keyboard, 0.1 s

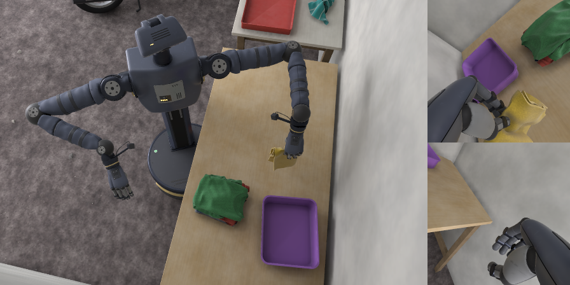R -404 1410 474, 13 95 -28, 40 -31 -87, 20, tips 15 29 124, 21 65 126, 4 65 125, -13 65 121, -27 66 109. L 293 1371 640, 2 99 13, 18 -13 97, 4, tips 18 -33 125, 21 -52 126, 6 -51 127, -13 -48 122, -28 -49 109. Base. Camera 2382, -2 89 45, 100 2 0

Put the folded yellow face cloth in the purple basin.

R> q1 x1 L> d5 w9 q1 x4 B 0 0 -0.9
